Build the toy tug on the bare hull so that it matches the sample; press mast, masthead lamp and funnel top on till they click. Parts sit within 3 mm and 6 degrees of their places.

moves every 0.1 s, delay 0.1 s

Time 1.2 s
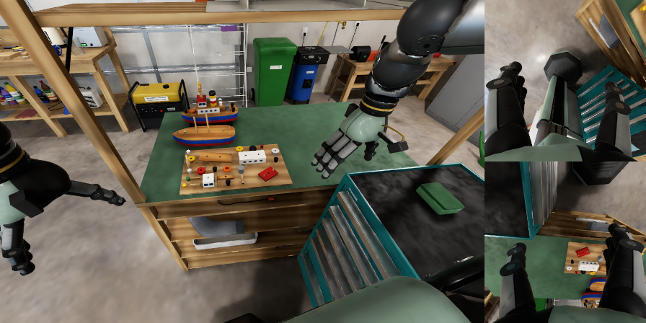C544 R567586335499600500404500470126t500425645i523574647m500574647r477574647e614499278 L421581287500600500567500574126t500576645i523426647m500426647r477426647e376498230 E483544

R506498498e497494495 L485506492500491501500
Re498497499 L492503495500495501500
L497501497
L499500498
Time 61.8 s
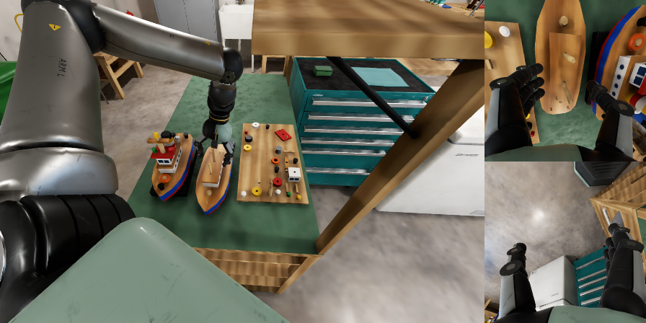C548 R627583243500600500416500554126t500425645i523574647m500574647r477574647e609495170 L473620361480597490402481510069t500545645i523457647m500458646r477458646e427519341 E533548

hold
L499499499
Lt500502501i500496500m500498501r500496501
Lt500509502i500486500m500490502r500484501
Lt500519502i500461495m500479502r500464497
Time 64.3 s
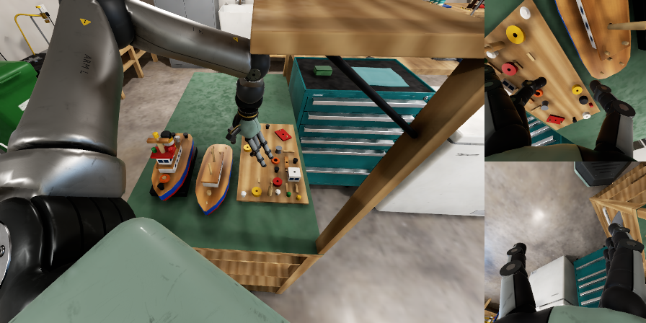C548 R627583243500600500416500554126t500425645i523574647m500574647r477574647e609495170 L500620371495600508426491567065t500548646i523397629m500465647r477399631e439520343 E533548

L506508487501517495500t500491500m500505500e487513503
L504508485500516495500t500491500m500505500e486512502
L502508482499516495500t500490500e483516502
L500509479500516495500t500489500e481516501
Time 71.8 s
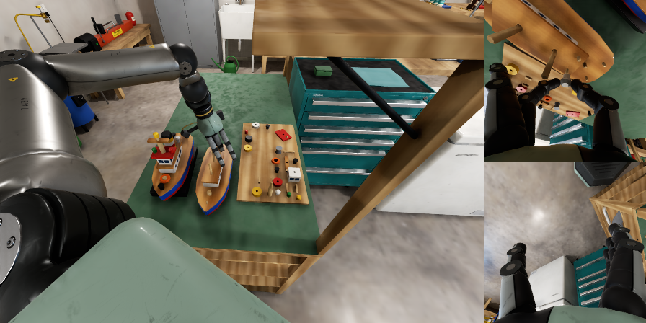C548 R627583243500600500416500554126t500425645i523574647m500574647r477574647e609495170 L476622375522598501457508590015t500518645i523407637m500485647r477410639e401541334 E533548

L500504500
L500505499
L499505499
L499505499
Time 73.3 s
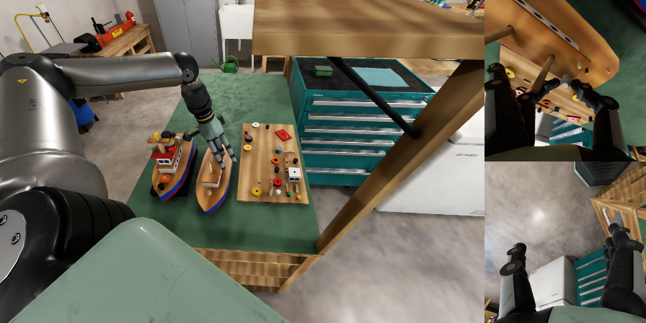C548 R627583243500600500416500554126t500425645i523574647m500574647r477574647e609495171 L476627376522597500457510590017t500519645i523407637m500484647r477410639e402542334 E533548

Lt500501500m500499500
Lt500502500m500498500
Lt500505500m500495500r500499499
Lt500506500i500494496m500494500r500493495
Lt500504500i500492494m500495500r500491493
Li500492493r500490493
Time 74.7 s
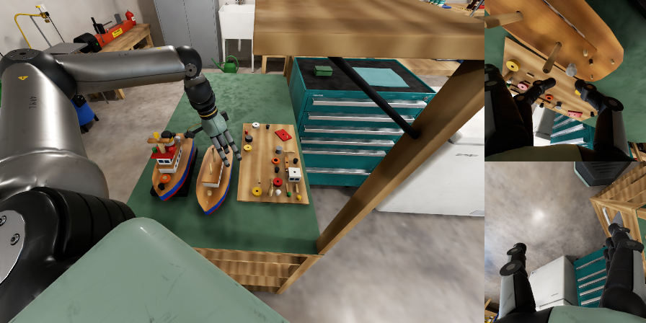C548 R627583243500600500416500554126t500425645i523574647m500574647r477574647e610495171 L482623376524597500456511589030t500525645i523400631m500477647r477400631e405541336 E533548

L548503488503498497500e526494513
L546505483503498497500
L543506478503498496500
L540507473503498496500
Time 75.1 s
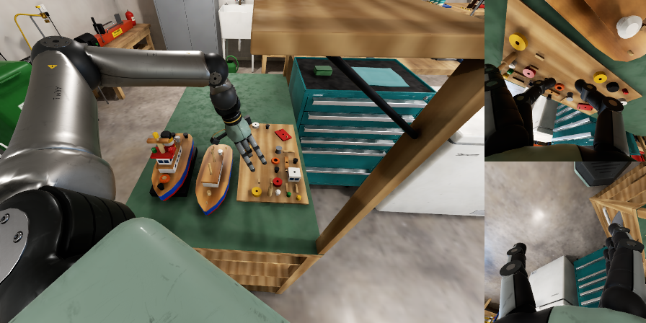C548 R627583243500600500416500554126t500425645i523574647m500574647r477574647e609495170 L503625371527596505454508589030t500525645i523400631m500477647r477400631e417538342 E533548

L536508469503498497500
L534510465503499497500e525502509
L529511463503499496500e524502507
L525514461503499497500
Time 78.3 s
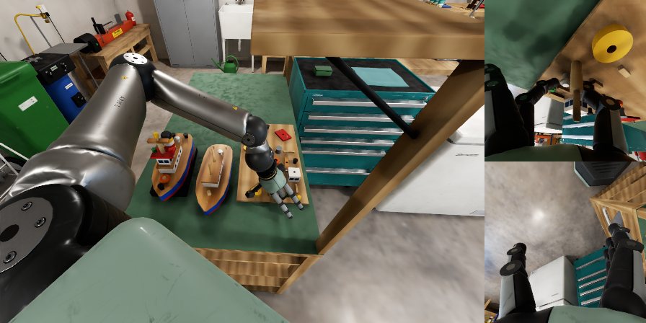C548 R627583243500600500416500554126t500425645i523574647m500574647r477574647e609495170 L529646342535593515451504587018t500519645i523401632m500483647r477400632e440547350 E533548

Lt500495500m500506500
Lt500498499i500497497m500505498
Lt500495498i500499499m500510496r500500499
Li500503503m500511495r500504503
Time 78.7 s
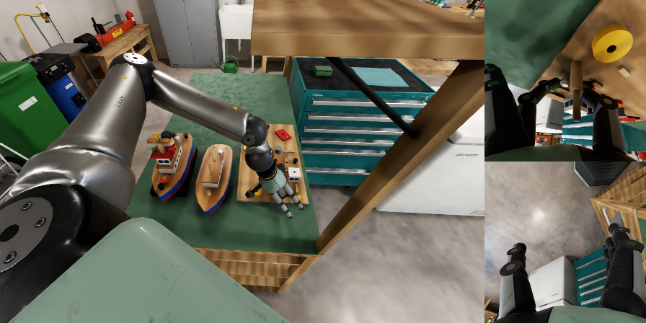C548 R627583243500600500416500554126t500425645i523574647m500574647r477574647e609495170 L529646342535593515451504587015t500518645i523401633m500485647r477401632e440547350 E533548

L499495500t500492497i500505504m500511496r500506505
L499486500i500506504r500505504
L497474503500501500500i500505504r500503502
L494463509500503500500i500506504r500503502
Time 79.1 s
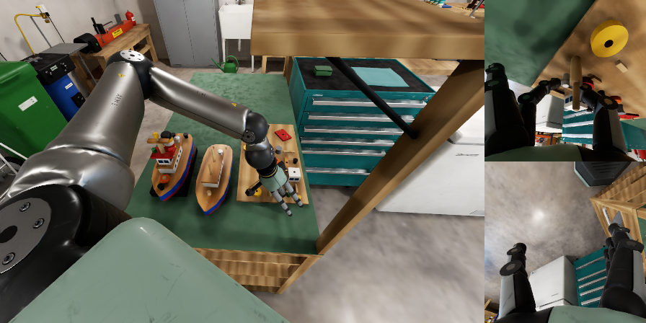C548 R627583243500600500416500554126t500425645i523574647m500574647r477574647e609495170 L529642343535593515451504587014t500518645i523408638m500486647r477408638e439546350 E533548

L487460518500507500500i500506504
L480462528500512500500i500504502r500503502e467484490
L474468534500515500500i500503502e465488488
L471471535500516500500i500503501e466491487
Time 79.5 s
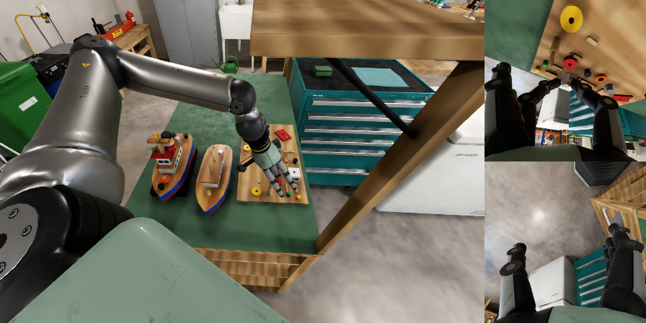C548 R627584243500600500416500554126t500425645i523574647m500574647r477574647e609495171 L523625352537592510464505593014t500517645i523414641m500486647r477411640e428539347 E533548

L468473533500516500500i500503502
L466474531501517500500
L463477527501518501500i500503501
L462480523500518501500i500501500
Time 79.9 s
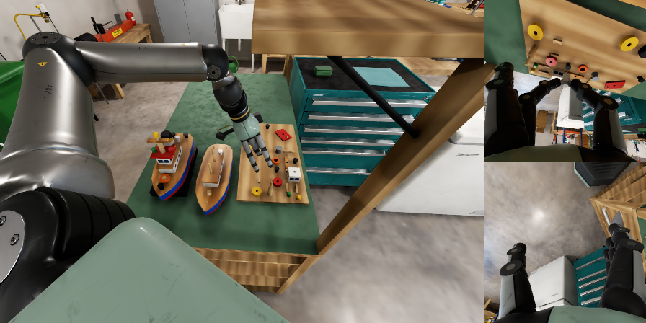C548 R627583243500600500416500554126t500425645i523574647m500574647r477574647e609495170 L509614366538592500488504599014t500517645i523416643m500486647r477413641e414536340 E533548

L460482521500518500500
L458486517501518500500i500503501
L456491513501518501500e490495493
L454496510500518501500
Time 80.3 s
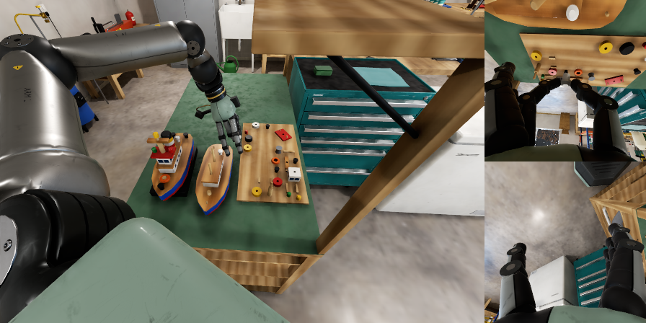C548 R627583243500600500416500554126t500425645i523574647m500574647r477574647e609495170 L491607374537592490516504599014t500517645i523419644m500486647r477413641e407536336 E533548

L455505506500517501500i500503501
L455517503501517501500
L463525501501513501500
L477529499500508501500
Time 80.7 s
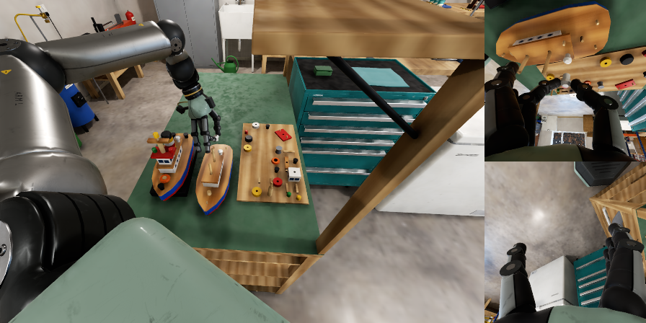C548 R627583243500600500416500554126t500425645i523574647m500574647r477574647e609495170 L471611377533592481540504591014t500517645i523422645m500486647r477413641e402537333 E533548

L489525499500504500500
L497517499
L500508499
L500503498
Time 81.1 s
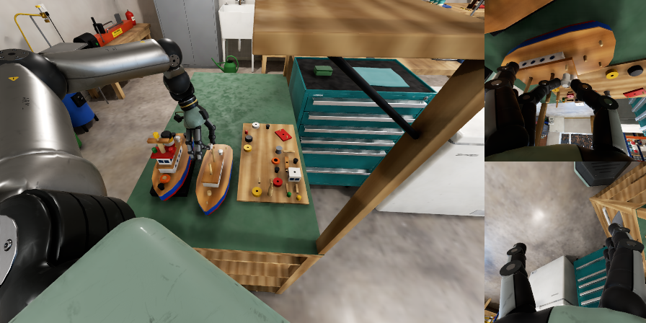C548 R627583243500600500416500554126t500425645i523574647m500574647r477574647e609495170 L467621376532592479545504589014t500517645i523423645m500486647r477413641e401540333 E533548

hold
hold
hold
L500500499500500501500
L501502499499500501500
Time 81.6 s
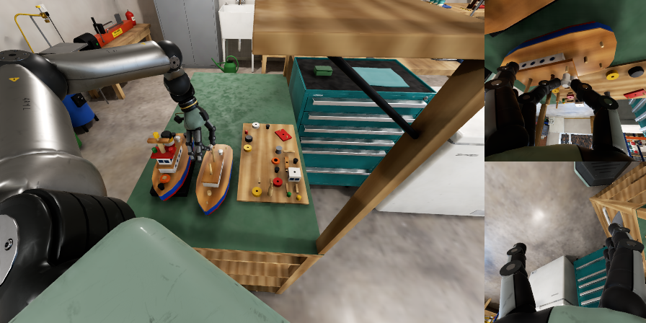C548 R627583243500600500416500554126t500425645i523574647m500574647r477574647e609495170 L467622376532592479545504589014t500517645i523423645m500486647r477413641e401541333 E533548

L501504499498500501500
L501505499498500501500
L500505499
L500505498
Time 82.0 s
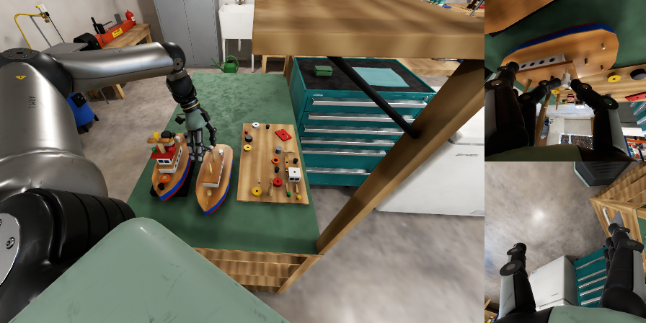C548 R627583243500600500416500554126t500425645i523574647m500574647r477574647e609495170 L468624376531592477545507589014t500517645i523423645m500486647r477413641e403541335 E533548

L499505498
L499504499
L500504499
L500505499
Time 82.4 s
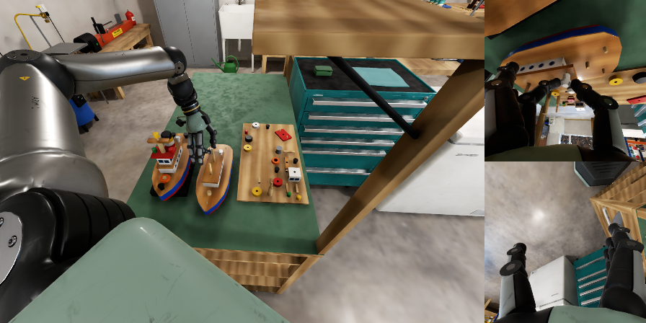C548 R627583243500600500416500554126t500425645i523574647m500574647r477574647e609495170 L467626376531592477545507589014t500517645i523423645m500486647r477413641e403541335 E533548

L500503499
hold
hold
Lt500496499m500505498
Lt500499500m500501500
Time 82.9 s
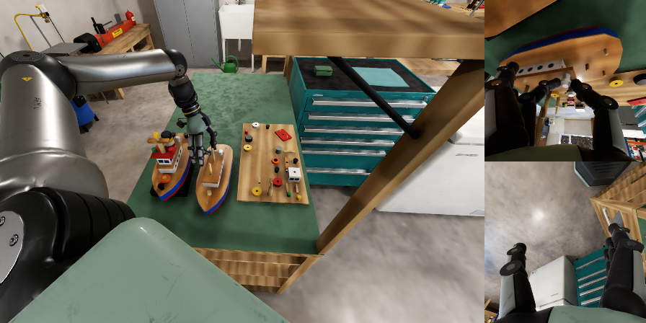C548 R627583243500600500416500554126t500425645i523574647m500574647r477574647e609495170 L467627376531592477545507589017t500518645i523423645m500484647r477413641e403542335 E533548

Lt500501500m500499500
hold
Lt500501500m500499500
Lt500502500i500498499m500499500r500499499
Lt500506500i500497499m500495500r500498499
Lt500509500i500486493m500491500r500492494
Lt500507500i500483491m500493500r500491493
Lt500503500i500484490r500492494
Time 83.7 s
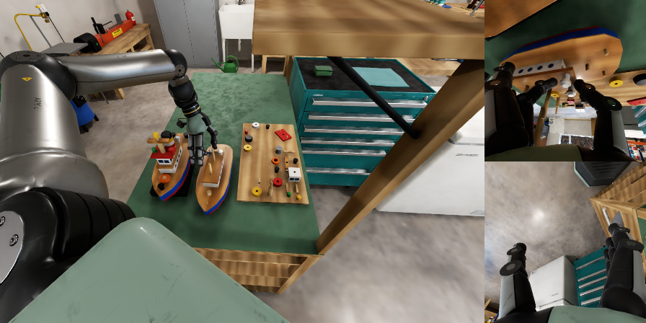C548 R627583243500600500416500554126t500425645i523574647m500574647r477574647e609495170 L467627376531592477545507589029t500524645i523414641m500478647r477409638e403542335 E533548

Lt500501500i500489492r500491493
hold
L500494499i500494494r500496496
L500486499i500496496
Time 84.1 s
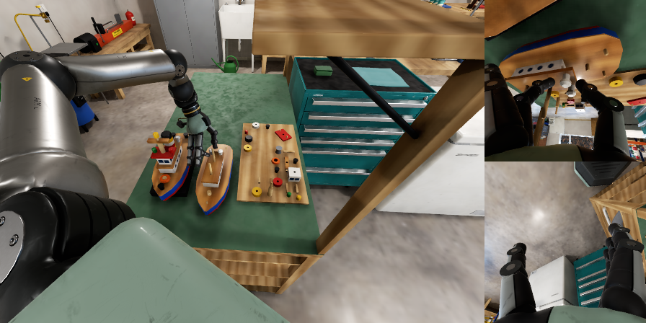C548 R627583243500600500416500554126t500425645i523574647m500574647r477574647e609495170 L467627376531592477545507589033t500526645i523401633m500476647r477399631e403542335 E533548

L505477504i500496497e508487503
L514472513501499501500i500498498
L525474522501498502500i500496496r500498498
L534485527501498502500i500498498
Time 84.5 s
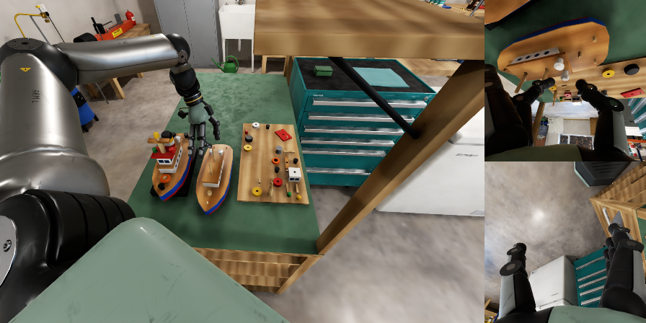C548 R627583243500600500416500554126t500425645i523574647m500574647r477574647e610495171 L472617381530593478544507590033t500526645i523399631m500476647r477402633e406537336 E533548

L540495529502498503500r500498498
L542501527503498503500r500495495
L545505523503497503500
L546509518502497502500
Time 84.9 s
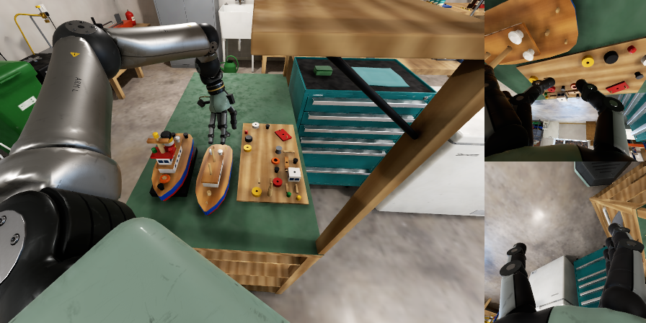C548 R627583243500600500416500554126t500425645i523574647m500574647r477574647e609495170 L488616393527595481541506591033t500526645i523397629m500476647r477403634e426533344 E533548

L547512514502497502500
L548514510503497503500
L547516505503497503500
L546517501502497502500
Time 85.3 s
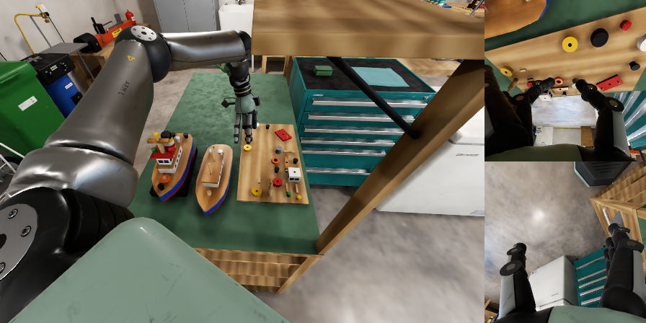C548 R627583242500600500416500554126t500425645i523574647m500574647r477574647e609495170 L512623400522596485536506593033t500526645i523397629m500476647r477402633e454537349 E533548

L545519498502498502500
L545521495502498502500
L540522493502498502500
L529521493502498502500
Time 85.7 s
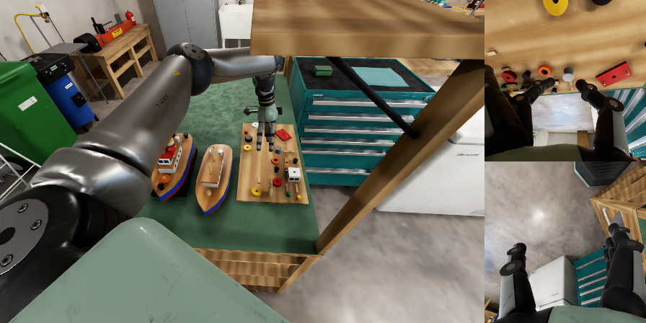C548 R627583242500600500416500554126t500425645i523574647m500574647r477574647e609495170 L529631399520597488533505594033t500526645i523397629m500476647r477402633e470542348 E533548

L518517495
L508511497
L501506498
hold
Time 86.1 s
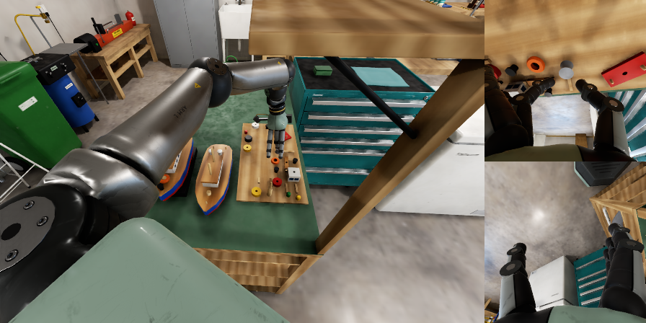C548 R627583242500600500416500554126t500425645i523574647m500574647r477574647e609495170 L537638398518598489532504595033t500526645i523397629m500476647r477402633e480548345 E533548

hold
hold
hold
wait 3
L497499499
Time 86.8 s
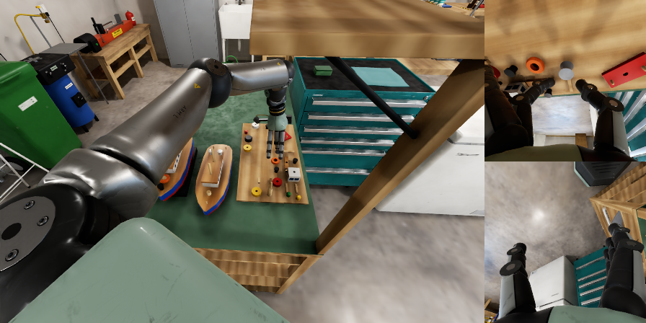C548 R627583242500600500416500554126t500425645i523574647m500574647r477574647e609495170 L537638398518598490532504595033t500526645i523397629m500476647r477402633e480548346 E533548

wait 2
L499500498
hold
L499503498
L499506498
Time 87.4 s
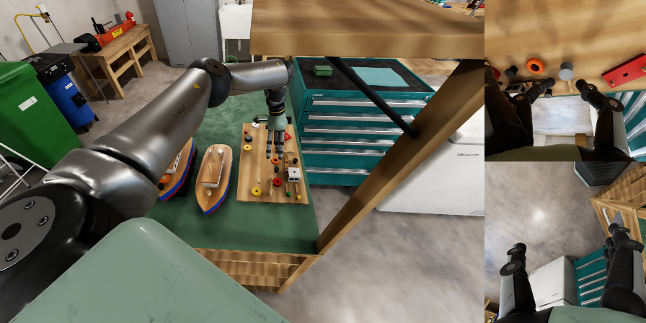C548 R627583242500600500416500554126t500425645i523574647m500574647r477574647e609495170 L536638398518598490532504595033t500526645i523397629m500476647r477402633e479548346 E533548

L499509498
L499511498500499500500
L498512498
L498511499
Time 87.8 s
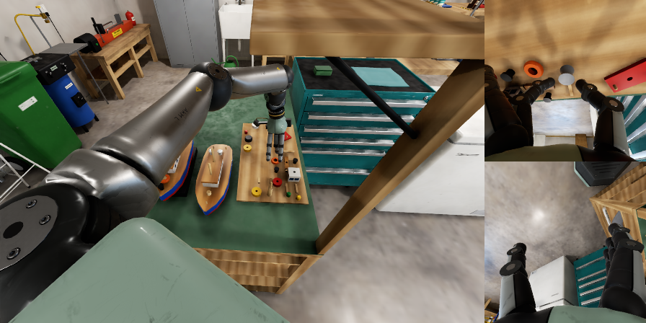C548 R627583242500600500416500554126t500425645i523574647m500574647r477574647e609495170 L537643398518598490531504595033t500526645i523397629m500476647r477402633e480552346 E533548

L499507499
L499504499
L498502499
hold
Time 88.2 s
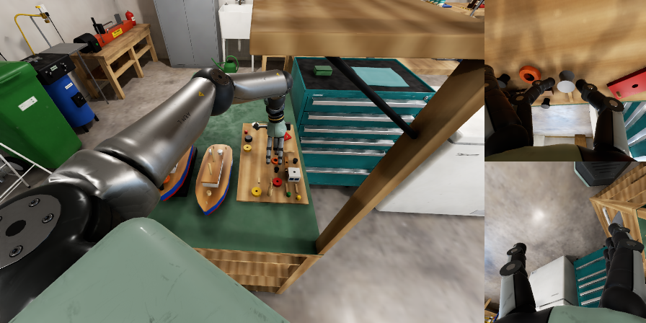C548 R627583242500600500416500554126t500425645i523574647m500574647r477574647e609495170 L537646398518598490531504595033t500526645i523397629m500476647r477402633e481553345 E533548

hold
Lt500496500m500505500
L498500499t500494500m500506500
Lm500506500
Lt500494500m500506500
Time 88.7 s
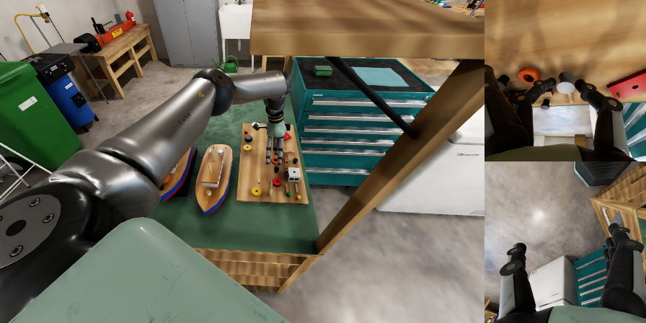C548 R627583242500600500416500554126t500425645i523574647m500574647r477574647e609495170 L537646398518598490531504595028t500524645i523397629m500479647r477402633e481553345 E533548

Lt500494500m500506500
Lt500494500m500506500
Lt500499500m500503499
Lt500496498i500502502m500509496r500496497
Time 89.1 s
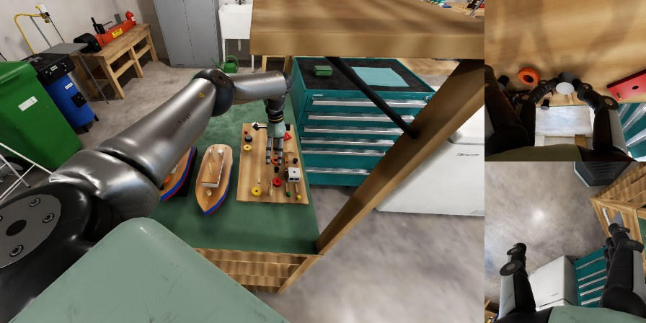C548 R627583242500600500416500554126t500425645i523574647m500574647r477574647e609495170 L537647398518598490531504595017t500519645i523397629m500484648r477402633e481553345 E533548

L498499498t500492496i500506505m500515493r500499499
Lt500489495m500517492r500503503
L498499499i500506505m500516494r500507505
L498497499t500489496i500506505r500506505
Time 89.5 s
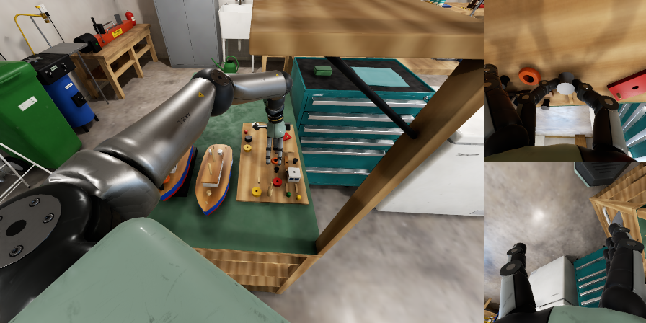C548 R627583242500600500416500554126t500425645i523574647m500574647r477574647e609495170 L536646398518598490531504595015t500518645i523402633m500486646r477402633e481553345 E533548

L497490499500499500500i500506505r500507505
L494482501500497500500i500507505m500516493r500507504
L485479504500491500500
L476480506500486500500r500505503
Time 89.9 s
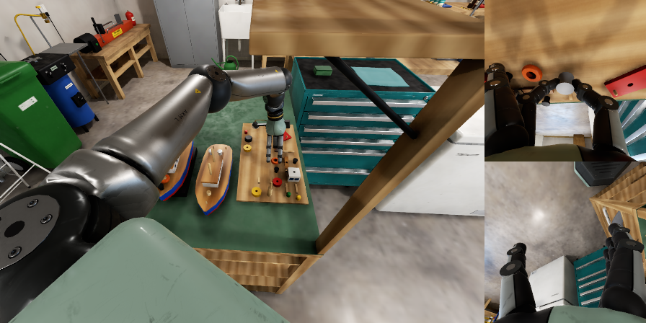C548 R627583242500600500416500554126t500425645i523574647m500574647r477574647e609495170 L535641398519598490527504596014t500518645i523409639m500486647r477412640e475549347 E533548

L472483507500483500500i500504502r500507504
L471486506500482500500i500504502r500507504e466491506
L472489505500482500500i500505503r500505502e466493505
L473490504500482500500i500505503r500503501e468496503
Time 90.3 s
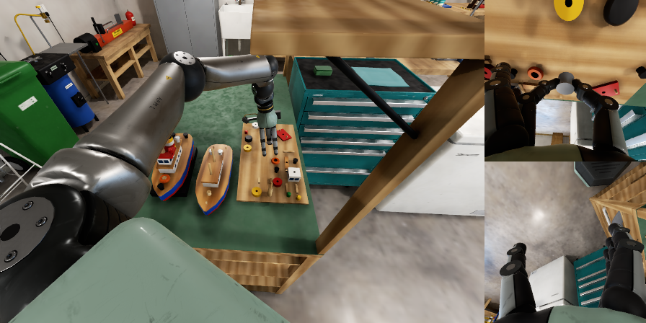C548 R627583242500600500416500554126t500425645i523574647m500574647r477574647e609495170 L525635401520598495505504600014t500518645i523414641m500486646r477418643e463546349 E533548

L473491502499482500500
L473491501499482500500i500502501r500502501
L474491500500481500500
L474493498500482500500
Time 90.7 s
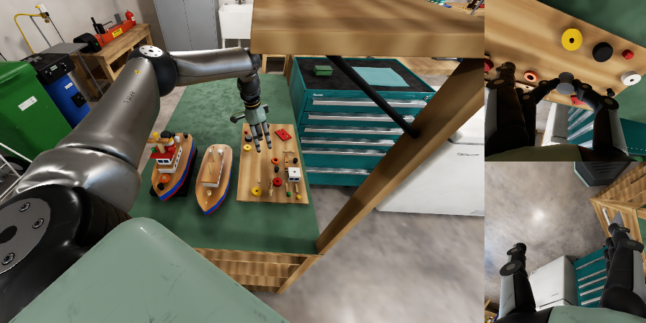C548 R627583242500600500416500554126t500425645i523574647m500574647r477574647e609495170 L512631403521598501473504596014t500518645i523418644m500486646r477421645e444544350 E533548

L474494496500482500500
L475494495500482500500
L475494494500482500500
L476495492500482500500
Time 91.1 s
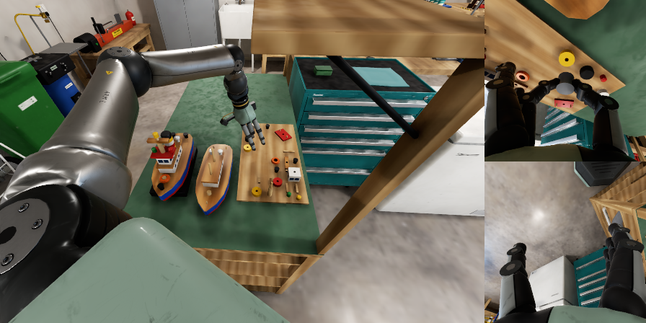C548 R627583242500600500416500554126t500425645i523574647m500574647r477574647e609495170 L502629402520598507451504587014t500518645i523418644m500486646r477422645e435544348 E533548

L476496491500482500500
L476496489500482500500
L476496488499482500500
L477496487499481500500e479499492
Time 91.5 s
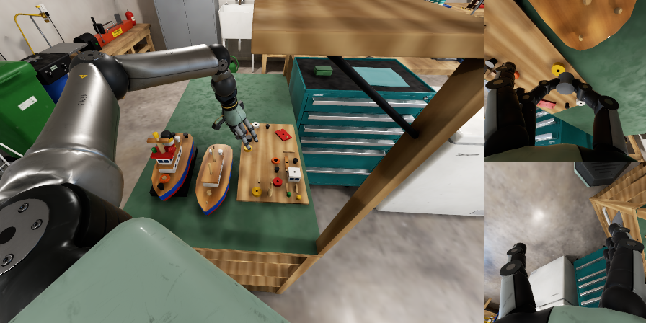C548 R627583242500600500416500554126t500425645i523574647m500574647r477574647e609495170 L492627398517598512429504570014t500518645i523418644m500486646r477422645e423545345 E533548

L478498485500482500500e479498491
L478499484500482500500
L478500483500482500500
L478502482500482500500
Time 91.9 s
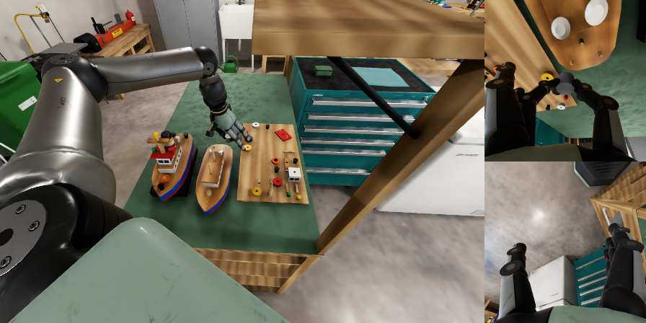C548 R627583242500600500416500554126t500425645i523574647m500574647r477574647e609495170 L482627392514598517412504547014t500518645i523418644m500486646r477422645e413545341 E533548

L482505483499485501500
L486506485499487500500
L491507490500492500500
L495507494500496500500
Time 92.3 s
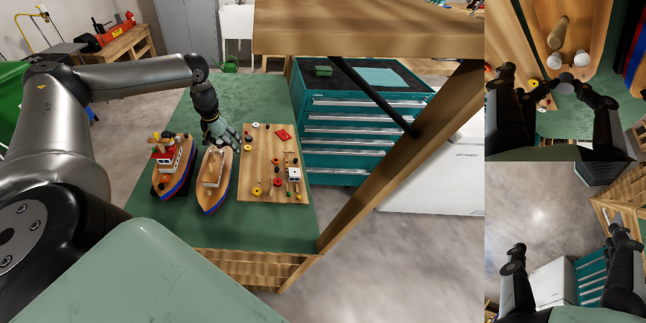C548 R627583243500600500416500554126t500425645i523574647m500574647r477574647e609495170 L474629385509598519403504525014t500518645i523418644m500486646r477422645e406547337 E533548

L498504497
hold
hold
hold
hold
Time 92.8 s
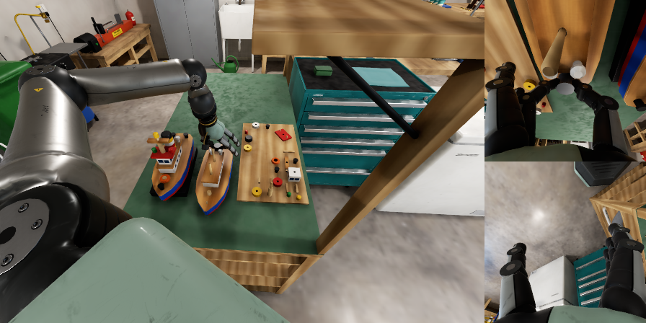C548 R627583243500600500416500554126t500425645i523574647m500574647r477574647e609495170 L473631384508598519402504521014t500518645i523418644m500486646r477422645e404548337 E533548

hold
L501499499
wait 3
L500500500
L499503501
L499504501
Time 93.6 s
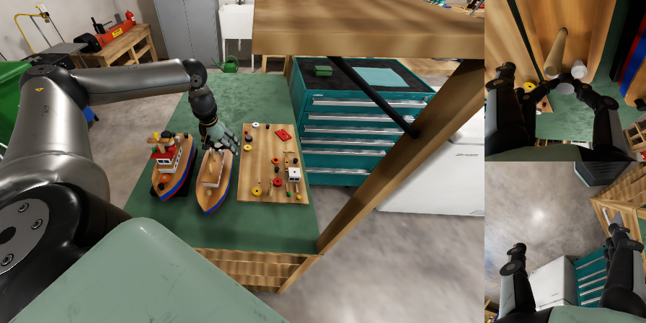C548 R627583243500600500416500554126t500425645i523574647m500574647r477574647e609495170 L473631384508598519402504521014t500518645i523418644m500486646r477422645e405548337 E533548

L499504500501500500500
L500505500
L500505499
L500504499
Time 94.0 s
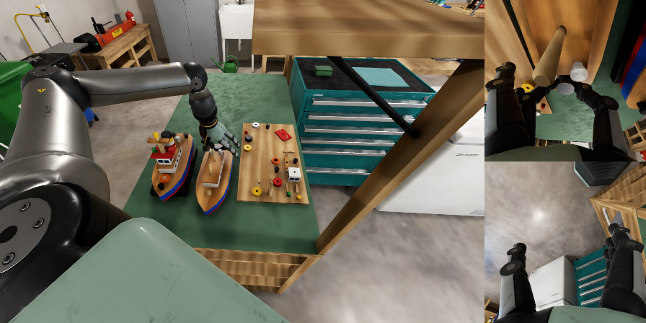C548 R627583243500600500416500554126t500425645i523574647m500574647r477574647e609495170 L473633385508598520402504521014t500518645i523418644m500486646r477422645e405549337 E533548

L499505499
L499505499
L499505499
L500504499
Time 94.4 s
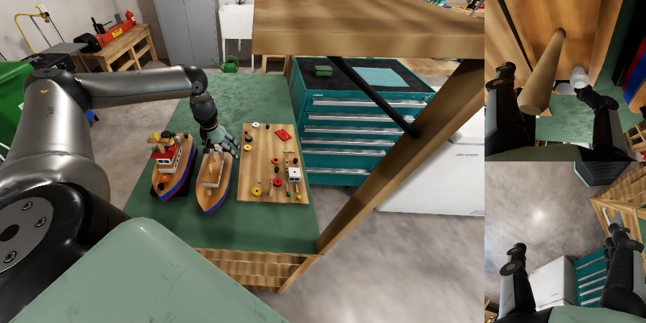C548 R627583243500600500416500554126t500425645i523574647m500574647r477574647e609495170 L473636385508598520402504521014t500518645i523418644m500486646r477422645e405550337 E533548

L500504499
L500504499
hold
hold
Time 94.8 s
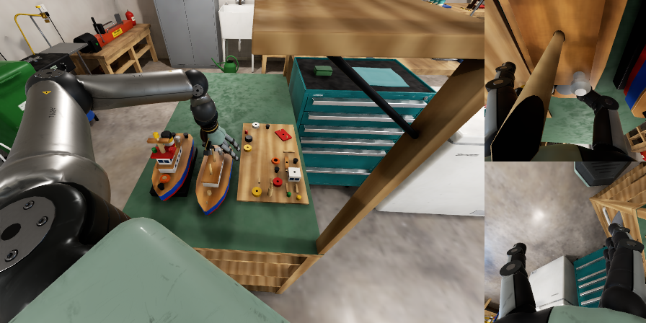C548 R627583243500600500416500554126t500425645i523574647m500574647r477574647e609495170 L473638385508598520402504521014t500518645i523418644m500486646r477422645e405550337 E533548

Lt500492497i500501500m500512496
Lt500497499m500504499
Lt500501500i500499500m500499500
Li500499500
Lt500501500
Lt500501500m500499500
Lt500504500m500497500
Lt500508500i500493496m500492499r500492496
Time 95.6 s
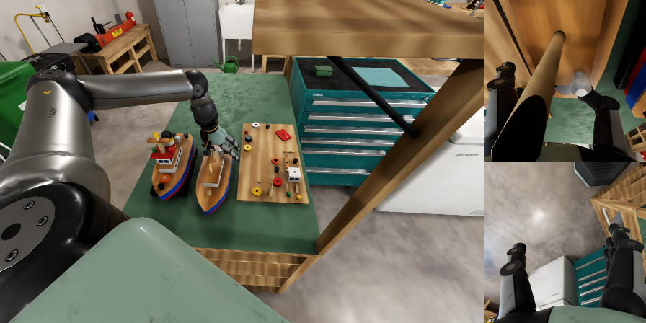C548 R627583243500600500416500554126t500425645i523574647m500574647r477574647e609495171 L473638385508598520402504521019t500519644i523418644m500483647r477422645e405550337 E533548

Lt500511501i500489493m500491500r500485491
Lt500512500i500489493m500494500r500481488
Lt500511501i500490493r500485490
Li500490492m500499500r500489492
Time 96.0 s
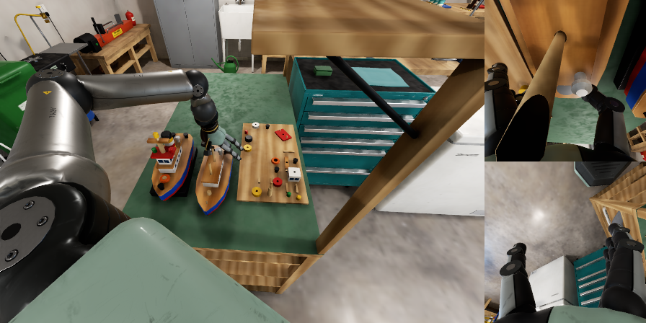C548 R627583243500600500416500554126t500425645i523574647m500574647r477574647e609495171 L473638385508598520402504522034t500528644i523408638m500476646r477407636e405550337 E533548

L499499499t500506501i500491493r500494495
L499493499r500496497
L499486500t500502500
L499479500t500496500i500499499r500499499
